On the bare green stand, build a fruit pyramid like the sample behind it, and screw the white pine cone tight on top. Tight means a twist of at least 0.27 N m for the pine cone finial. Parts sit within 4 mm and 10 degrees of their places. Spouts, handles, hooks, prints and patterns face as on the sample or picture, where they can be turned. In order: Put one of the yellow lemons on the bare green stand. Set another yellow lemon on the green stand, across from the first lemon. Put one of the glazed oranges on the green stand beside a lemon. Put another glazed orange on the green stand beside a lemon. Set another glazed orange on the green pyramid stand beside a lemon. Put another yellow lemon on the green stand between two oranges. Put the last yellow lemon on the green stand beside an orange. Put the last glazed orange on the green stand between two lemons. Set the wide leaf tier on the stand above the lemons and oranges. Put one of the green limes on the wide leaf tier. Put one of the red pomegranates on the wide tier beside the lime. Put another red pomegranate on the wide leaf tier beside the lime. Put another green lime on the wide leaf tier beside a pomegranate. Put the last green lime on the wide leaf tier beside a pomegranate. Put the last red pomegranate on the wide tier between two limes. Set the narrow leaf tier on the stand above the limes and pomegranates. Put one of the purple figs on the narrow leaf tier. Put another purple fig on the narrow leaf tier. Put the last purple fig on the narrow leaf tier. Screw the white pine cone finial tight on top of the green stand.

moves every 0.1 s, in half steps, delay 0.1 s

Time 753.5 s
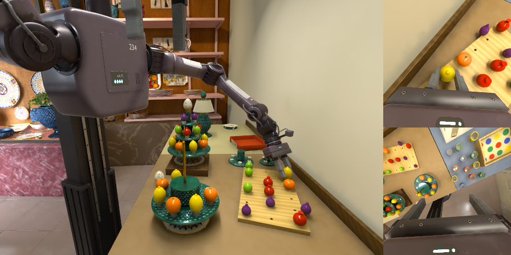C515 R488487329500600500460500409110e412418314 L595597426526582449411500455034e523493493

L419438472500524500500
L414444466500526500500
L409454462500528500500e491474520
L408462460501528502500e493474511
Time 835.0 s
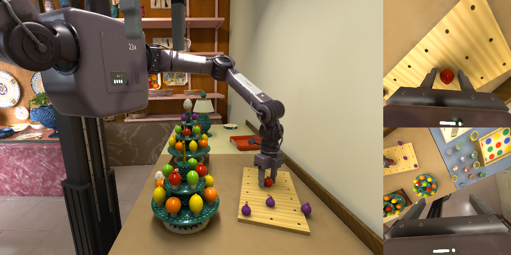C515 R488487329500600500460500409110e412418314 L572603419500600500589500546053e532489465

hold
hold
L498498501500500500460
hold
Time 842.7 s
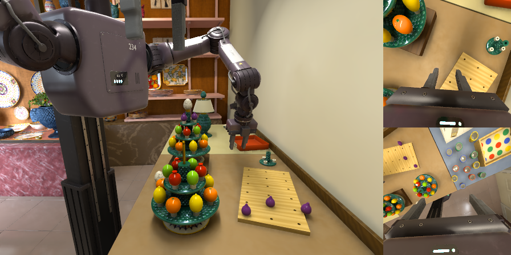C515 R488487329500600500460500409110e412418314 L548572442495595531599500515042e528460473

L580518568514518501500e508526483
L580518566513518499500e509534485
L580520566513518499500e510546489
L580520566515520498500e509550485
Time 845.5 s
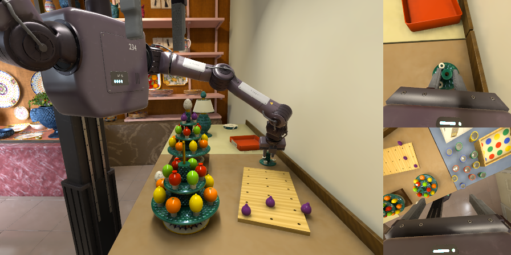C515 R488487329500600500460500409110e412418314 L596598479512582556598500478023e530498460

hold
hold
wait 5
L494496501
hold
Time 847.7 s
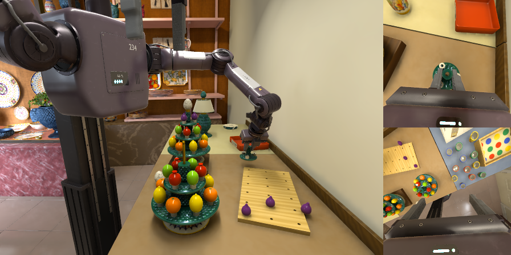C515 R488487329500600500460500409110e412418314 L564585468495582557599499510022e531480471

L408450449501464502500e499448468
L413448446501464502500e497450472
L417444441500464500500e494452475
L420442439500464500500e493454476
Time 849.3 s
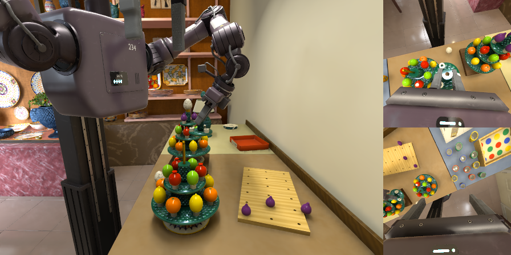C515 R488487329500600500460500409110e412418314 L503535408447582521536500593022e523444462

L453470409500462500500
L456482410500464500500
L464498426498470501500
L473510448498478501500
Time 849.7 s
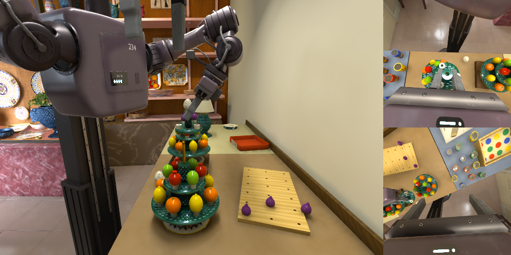C515 R488487329500600500460500409110e412418314 L493528388443582505508499600022e526451460

L487510475498488501500
L496502493
hold
hold
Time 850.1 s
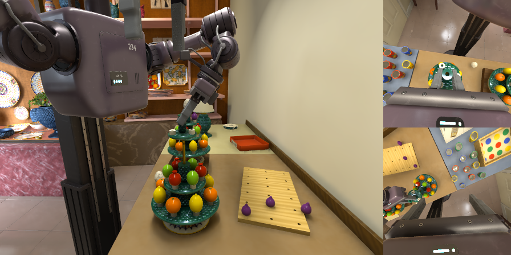C515 R488487328500600500460500409110e412418314 L490529380443582499498500600022e528455458

L498500504
hold
L499504503
L500514504500498500500
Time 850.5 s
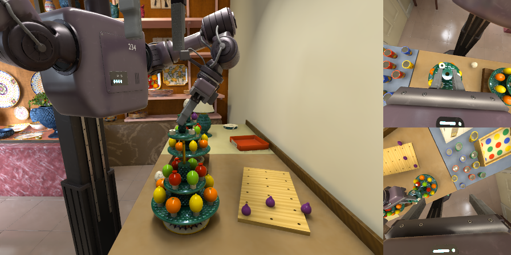C515 R488487329500600500460500409110e412418314 L490530381443582499498500600022e528455458

L500520504
L500518504
L498516504
L497516502
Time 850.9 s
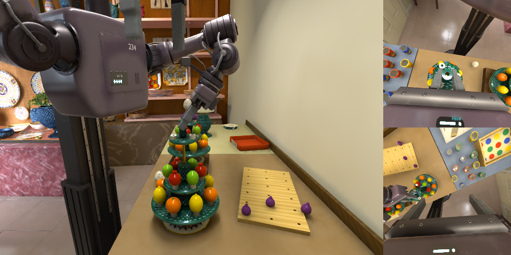C515 R488487329500600500460500409110e412418314 L491534381442582498497500600022e529457458

L498524501
L498536501e503510489
L497550502
L498554501
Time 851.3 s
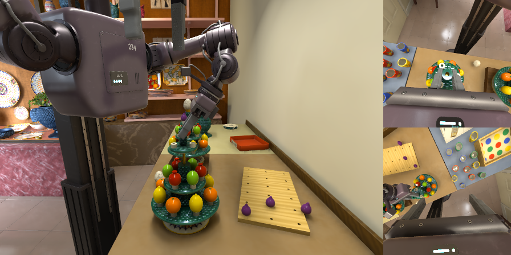C515 R488487329500600500460500409110e412418314 L491541381443582498497500600022e529459457

L499550503
L498538504
L497524502
hold
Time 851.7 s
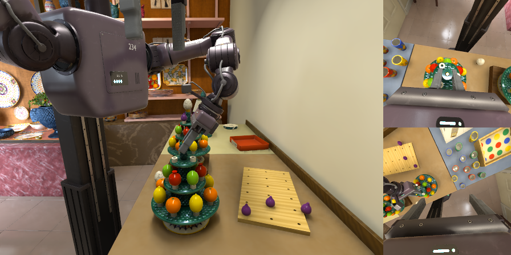C515 R488487329500600500460500409110e412418314 L491551381442582498497500600022e531465455

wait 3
L499502503
hold
hold
L499502503499500498514
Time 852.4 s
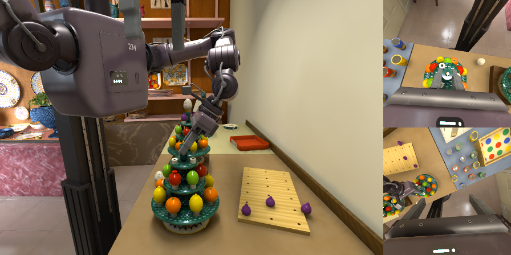C515 R488487329500600500460500409110e412418314 L491551381442582498497500600022e531465454

hold
hold
hold
L499500503500500500500
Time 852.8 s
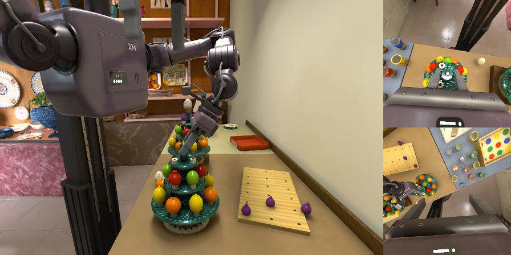C515 R488487329500600500460500409110e412418314 L491552381443582498497500600036e531465454

hold
hold
hold
L498474501
L506454501501500497500
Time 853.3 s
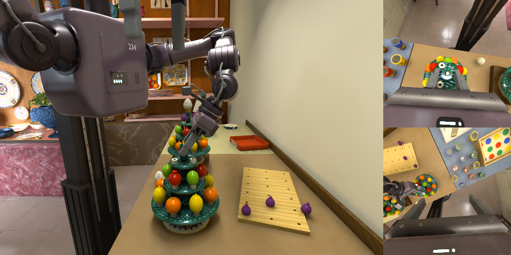C515 R488487329500600500460500409110e412418314 L491552381443582498497500600036e531466454

L536470501501500490500
L568502503501502486500
L587532500499504479500e492480475
L593552499500504474500
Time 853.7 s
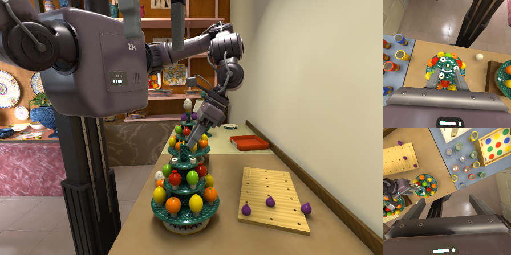C515 R487487329500600500460500409110e412418314 L499547381448585499498500600036e530460455

L591566498501504471500
L585574497500502469510
L578580497499502468500
L574584499499504468500
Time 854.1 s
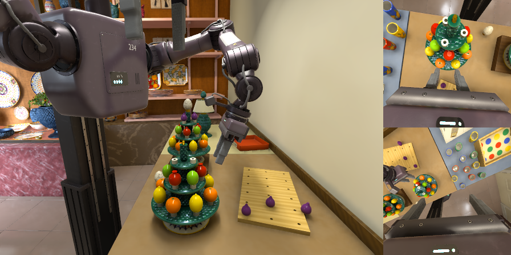C515 R488487328500600500460500409110e412418314 L519561380466594500500500600036e529461448

L569588498498504466500
L563586496498504466500
L550568497498504471500e500546474
L534548498498502478500
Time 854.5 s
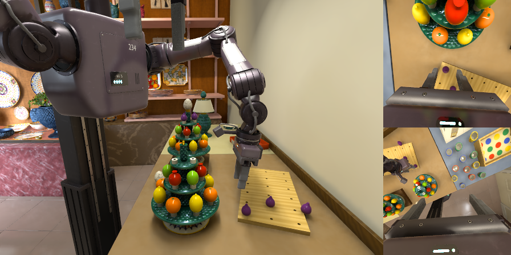C515 R488487329500600500460500409110e412418314 L535580379490599501503500600046e529468441

L517526501
L504508502500500496500
hold
L497498502
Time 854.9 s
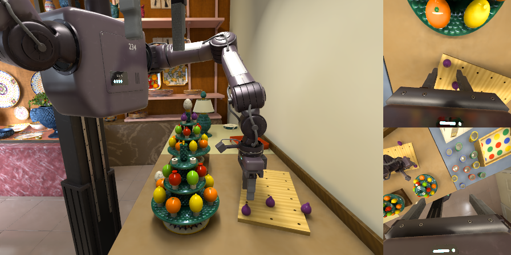C515 R488487329500600500460500409110e412418314 L540586379500600500504500600046e529473439

L497500502
L498516501
L498538501
L498556501
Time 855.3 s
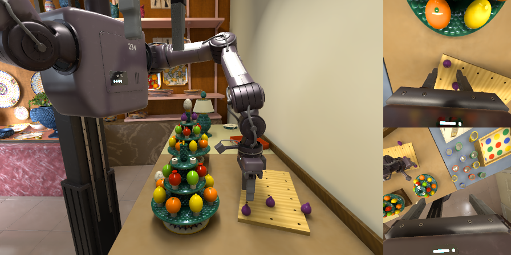C515 R488487329500600500460500409110e412418314 L540588379500600500504500600046e529474438

L497566502e496562490
L498556504e497556495
L500538504
L499518503
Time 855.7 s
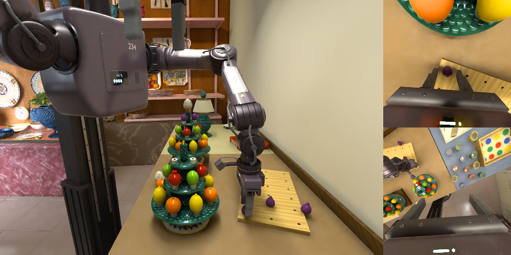C515 R488487328500600500460500409110e412418314 L540601379500600500504500600046e528484436

hold
hold
L498498501500500500460
L499498503500500500460
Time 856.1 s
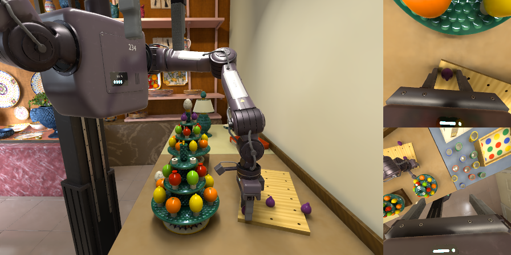C515 R488487329500600500460500409110e412418314 L540603379500600500504500600046e528486436

L499498503498500501460
hold
hold
L498498501500500500465
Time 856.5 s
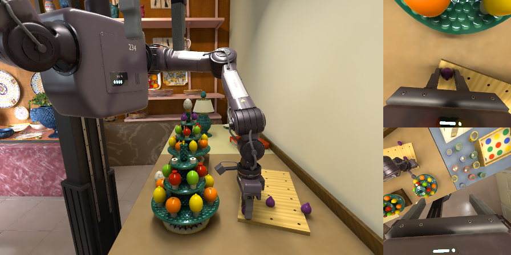C515 R488487328500600500460500409110e412418314 L540603379500600500504500600029e528486436

hold
hold
hold
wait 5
L499476503
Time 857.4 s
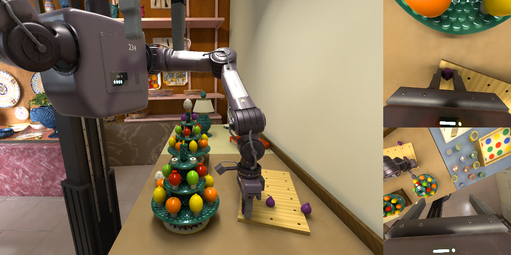C515 R488487329500600500460500409110e412418314 L540603379500600500504500600027e528486436

L497452502
L483430496500502500500
L467416492500504500500
L457410491502504499500
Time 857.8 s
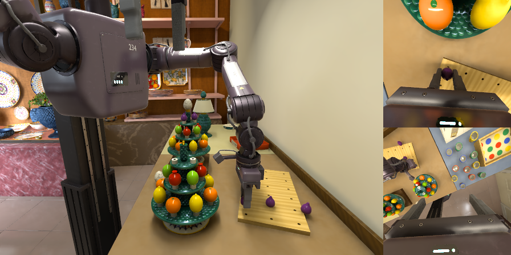C515 R488487329500600500460500409110e412418314 L538592378500600499505500600027e529480438

L451412493500504500500
L447414495500504500500e495446508
L444416497501504502500
L439418500501504502500
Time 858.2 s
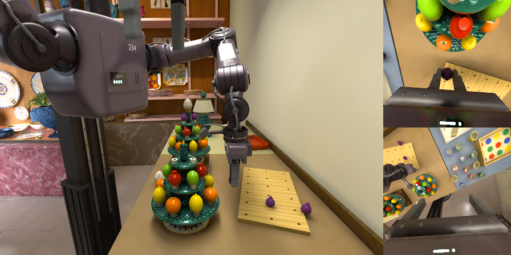C515 R488487329500600500460500409110e412418314 L527572376501600499509500600027e529468441

L437420504500504500500
L434422508500504500500
L432426511501504502500
L431428510501504502500e486456499
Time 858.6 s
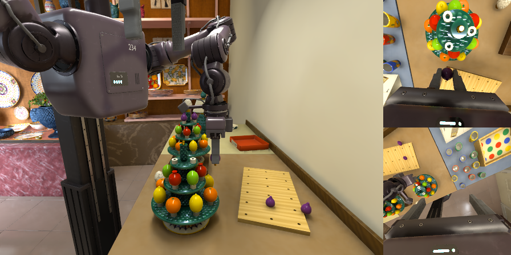C515 R488487328500600500460500409110e412418314 L513555376501600499512500599027e527459444

L433434509500504500500e476440496
L445448506500504500500e476448496
L462464502
L480480503
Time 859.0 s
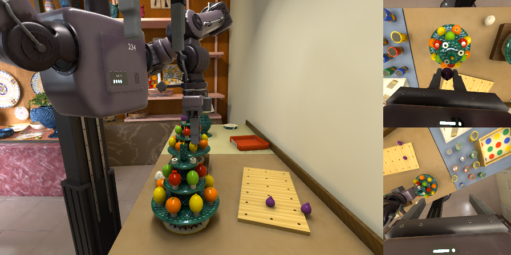C515 R487487329500600500460500409110e412418314 L500542378501600500514500599027e523447444

hold
hold
hold
L498518501
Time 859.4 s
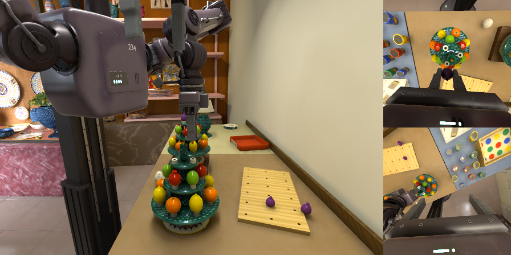C515 R488487328500600500460500409110e412418314 L499541378500600500514500599027e522446444

L497536502
L498544504
L499544503
L501534502
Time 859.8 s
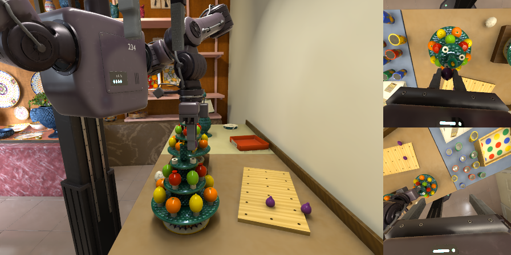C515 R487487328500600500460500409110e412418314 L499548378500600500514500599027e524450442

L499522503
L498518504
L498516504
L499510503
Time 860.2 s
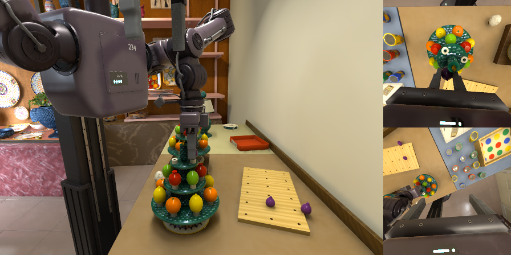C515 R488487328500600500460500409110e412418314 L499554378500600500514500599027e525453440

hold
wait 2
L499502503500500500511
hold
hold
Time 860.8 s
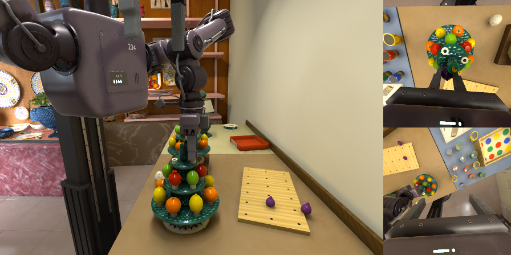C515 R488487329500600500460500409110e412418314 L499555378500600500515500599027e525454440

hold
hold
hold
hold
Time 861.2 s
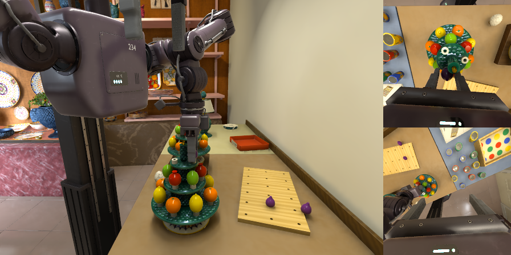C515 R488487328500600500460500409110e412418314 L499555378500600500514500599038e525454440

hold
hold
hold
L501498502
hold
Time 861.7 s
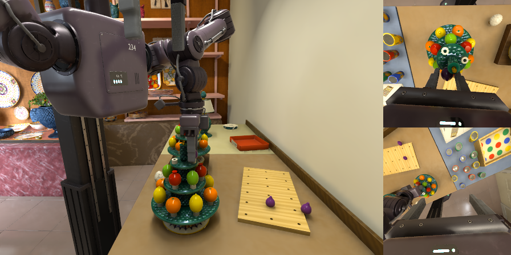C515 R488487328500600500460500409110e412418314 L499555378500600500515500599038e525454440

hold
hold
L498476504
L502456503
L531456500500492500500
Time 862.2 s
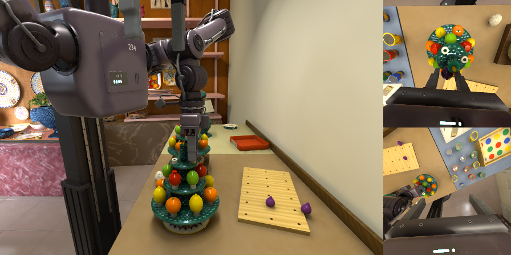C515 R488487328500600500460500409110e412418314 L499554378500600500514500599038e525453440

L561470500500484500500e499484522
L583494501500478500500
L592518505500476500500
L589538511500474500500
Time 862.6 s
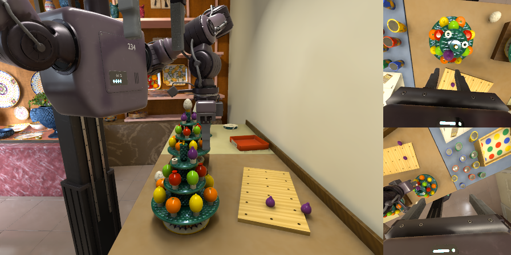C515 R487487329500600500460500409110e412418314 L511547377500600500504500600038e525450445

L583548513500472500509
L578554516500472500500
L573560519499472498500
L568564519499472498500
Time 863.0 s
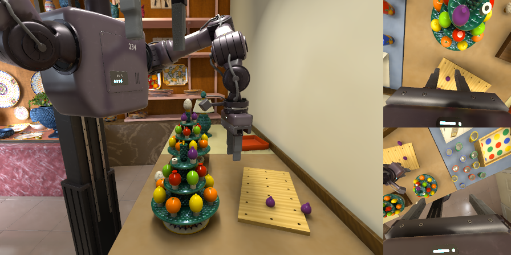C515 R488487328500600500460500409110e412418314 L530557379499600500483499599039e528458447

L567566522499470498500e509542495
L567566522499470498500
L567566522500470500500
L567564522500468500500
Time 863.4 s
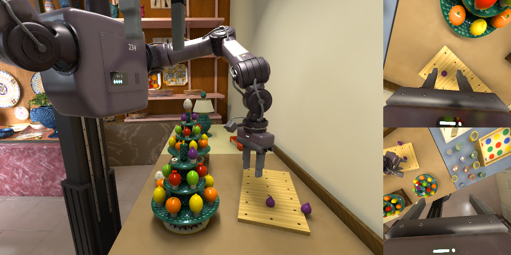C515 R488487329500600500460500409110e412418314 L546572383500600500462500592047e530467447

L565556521499470498500
L553540517499478498500
L536524513499484498500
L519510507
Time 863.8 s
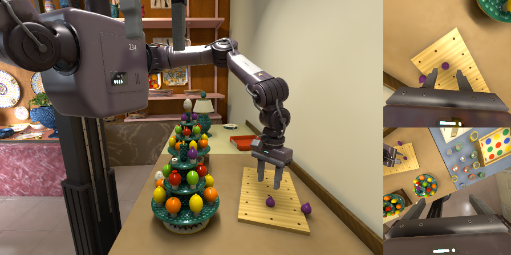C515 R488487329500600500460500409110e412418314 L560585387500600500443500582047e531477445

hold
L498498501500498500500
hold
hold
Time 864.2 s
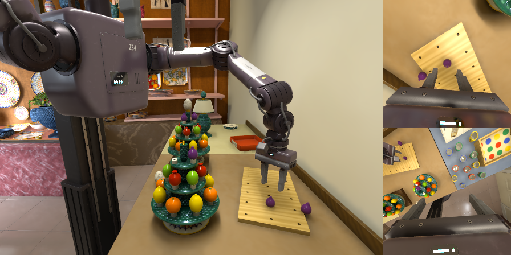C515 R488487329500600500460500409110e412418314 L563586388500600500439500579047e531478445

hold
hold
L497516502
L497536502
L497558502
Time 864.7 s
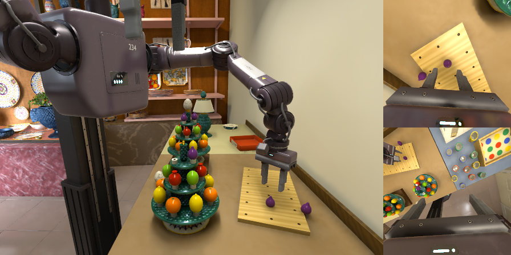C515 R488487329500600500460500409110e412418314 L563588388500600500439500579047e531479445

L498566501
L497558502e492552479
L499538503
L497518502
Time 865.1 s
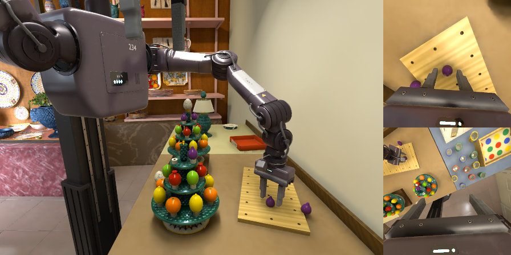C515 R488487328500600500460500409110e412418314 L563601388500600500439500579047e529489441

hold
hold
L499498503500502500460
L499498503500502500460
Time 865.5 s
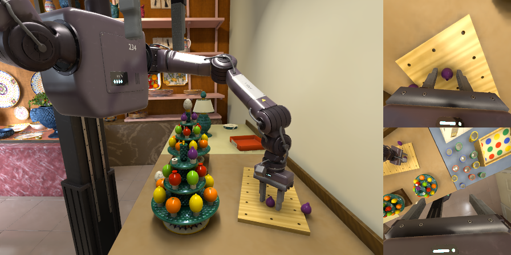C515 R488487329500600500460500409110e412418314 L562603388500600500439500579047e529491441

L499498503500500500460
hold
hold
L497498502499500498465
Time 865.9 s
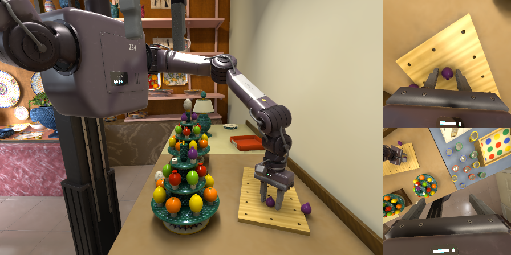C515 R488487329500600500460500409110e412418314 L563603388500600500440500580043e529491440

hold
L498498501500500500500
hold
hold
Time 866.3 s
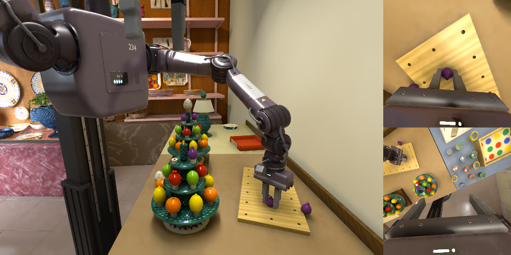C515 R488487329500600500460500409110e412418314 L563603388500600500440500580027e529491441

hold
hold
hold
L497476502
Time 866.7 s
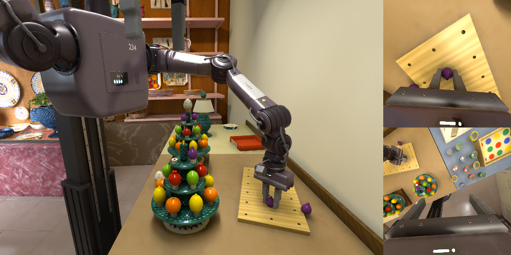C515 R488487329500600500460500409110e412418314 L563603388500600500440500580027e529491441

L490450504500496500500
L462434507500484500500
L433430513500474500500
L418426515500470500500
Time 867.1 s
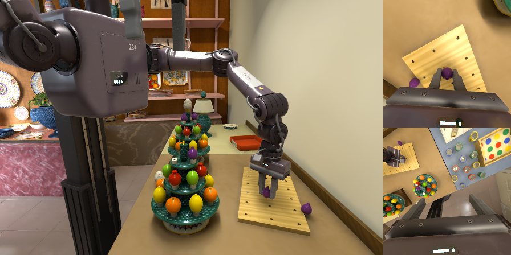C515 R488487328500600500460500409110e412418314 L557592388500600500433500575027e531485446

L414426513501468502500
L413428511501468502500e502468534
L412430509501468502500e501470528
L414430508501466502500e498464515
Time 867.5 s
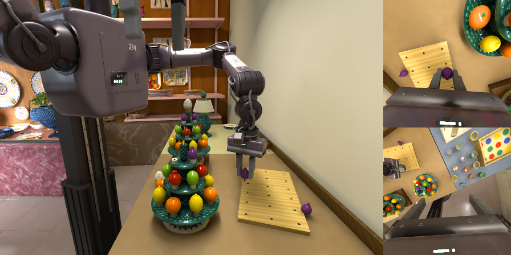C515 R488487329500600500460500409110e412418314 L539576391501600500418501557027e532477458

L413430507501466502500e494440501
L410430506501466502500e491432496
L410432506501466502500e487432490
L408432503501466502500e483432484
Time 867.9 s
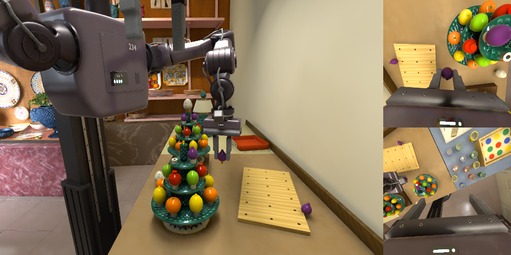C515 R488487329500600500460500409110e412418314 L520561392501600500406501533027e531466460

L410432499501466502500e480436479
L411434496501468502500e481448477
L415438491501468502500e476446472
L431452486501474502500e479456470
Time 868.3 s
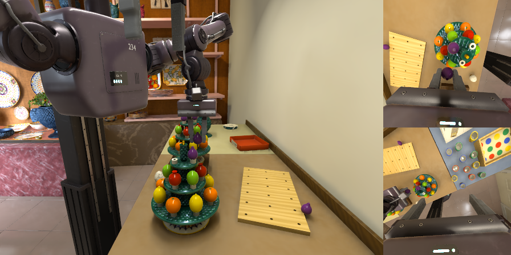C515 R488487329500600500460500409110e412418314 L501546392501600500400501509027e527452456

L451468485499482503500e487478475
L476486491
L493496500500498500500
hold
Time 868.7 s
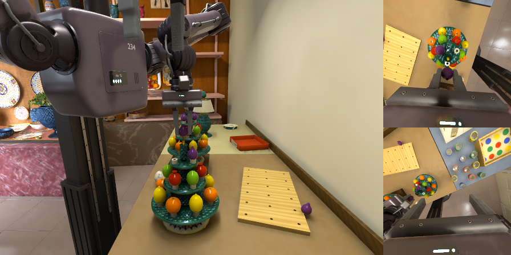C515 R487487328500600500460500409110e412418314 L492541389500600500400500498027e523446451

hold
L497518502
L497536502
L498544501
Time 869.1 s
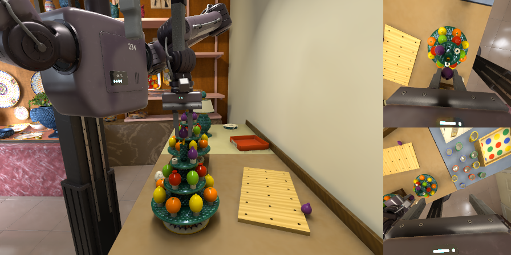C515 R488487329500600500460500409110e412418314 L492543389500600500400500498027e524446450

L498544501
L499534503
L499522503
L498518504
